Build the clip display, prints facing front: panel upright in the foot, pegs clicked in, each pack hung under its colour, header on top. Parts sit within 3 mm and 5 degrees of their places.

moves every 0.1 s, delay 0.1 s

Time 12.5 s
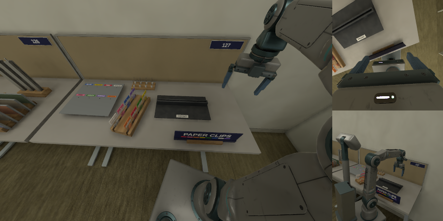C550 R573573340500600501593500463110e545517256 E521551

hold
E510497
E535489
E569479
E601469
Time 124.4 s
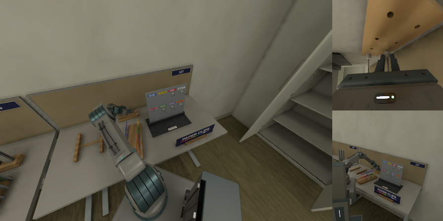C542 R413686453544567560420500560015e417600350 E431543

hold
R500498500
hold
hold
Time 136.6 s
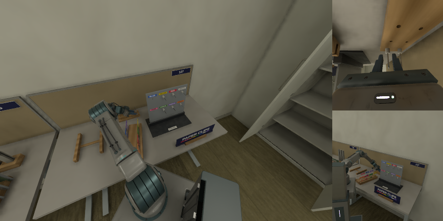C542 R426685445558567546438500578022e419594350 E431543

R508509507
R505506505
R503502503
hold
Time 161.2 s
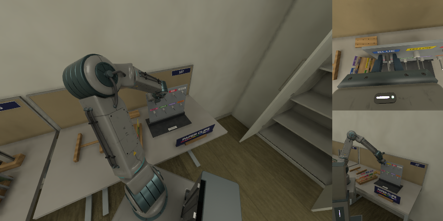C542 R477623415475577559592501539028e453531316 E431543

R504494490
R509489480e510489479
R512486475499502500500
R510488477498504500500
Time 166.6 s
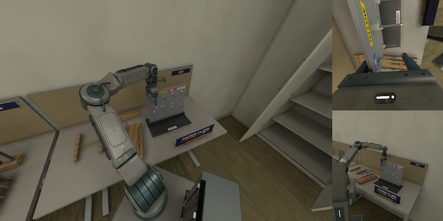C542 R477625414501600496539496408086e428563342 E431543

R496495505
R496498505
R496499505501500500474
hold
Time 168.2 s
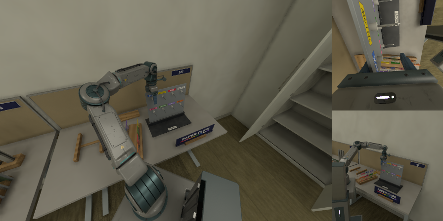C542 R477623413502600495538495408072e428563342 E431543

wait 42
R495500506502498501510
R496500504502498501506
R499501500
R501500498
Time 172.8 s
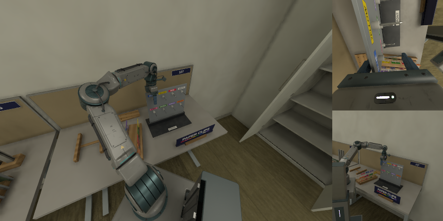C542 R477623413502600496539496408079e428563341 E431543

R502501497
R503500496500500500516
R502499496
R501500497
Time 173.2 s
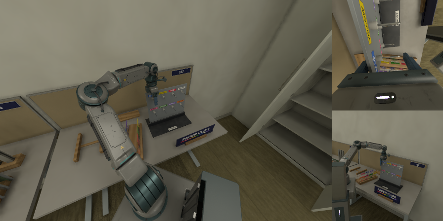C542 R478623412501600497540496408094e428562339 E431543

hold
hold
R500499500
hold
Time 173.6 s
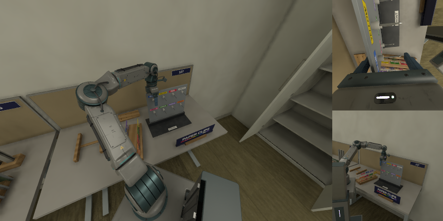C542 R478623411501600497540496408094e427562339 E431543

hold
hold
R500487500
R499472500
R500460499e508488495
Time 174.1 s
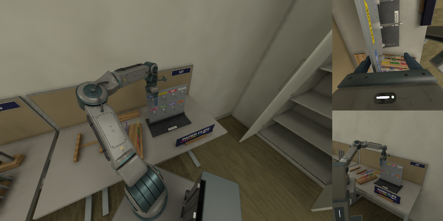C542 R478621411501600496540496408094e428561338 E431543

R500457499e509488496
R500464500e508490497
R500474497501500499500e504492495
R498487486502501496500
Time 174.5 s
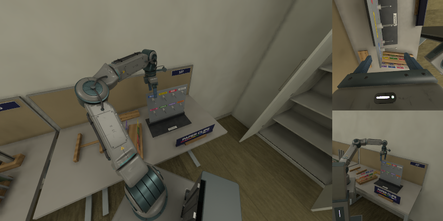C542 R478605411501600497540497408094e432556337 E431543

R495498474503502494475
R492509461504503493500
R491518455504503492500e460502454
R489527456504503492500e459510455
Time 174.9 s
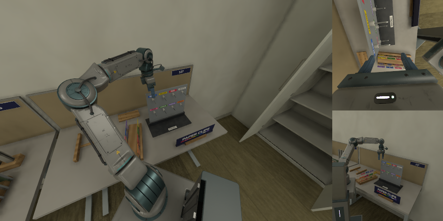C542 R476602404507600500538497407077e424553326 E431543

R488534460505503493500e461516458
R487540466505503493500
R487543470504503493500
R484546474503503494500
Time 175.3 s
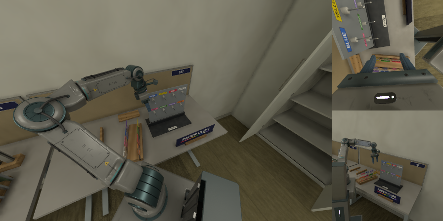C542 R471617384519598507533501406069e407559308 E431543

R483546475503503494500e472532471
R482544474503503493500
R480543472503504492500
R479540470502504492500
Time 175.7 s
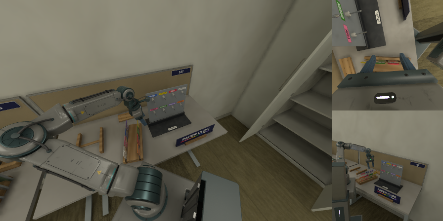C542 R465633375528595511529502404069e395572294 E431543

R479537467501503492500e480543455
R479534464501503491500
R479530461502504490500
R481526461501504490500
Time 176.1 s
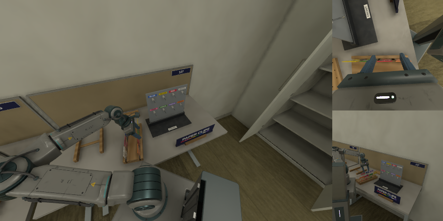C542 R454652360542590512524501403069e387590275 E431543

R484522464501504491500
R489516474501503492500e504530464
R494510483500502494500e503523477
R498506492
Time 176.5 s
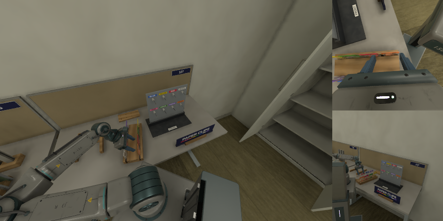C542 R447661346554583511519501402069e387605255 E431543

R500502498
R500500500500500500500
hold
hold
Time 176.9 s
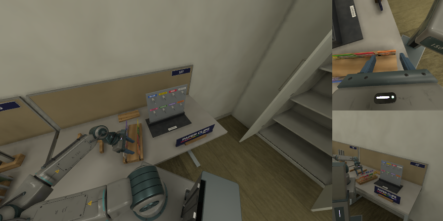C542 R447663343556582510518500402069e387608252 E431543

hold
R502503501
R503507502
R506512503500500501500
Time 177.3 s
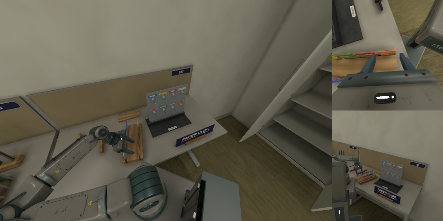C542 R447664343557582510518500402069e387608252 E431543

R508515504
R509516504
R509515503
R508513502
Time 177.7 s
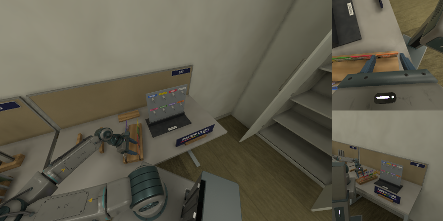C542 R450670345556582510518500402069e386610256 E431543

R507511502
R505508501
R504505501
hold
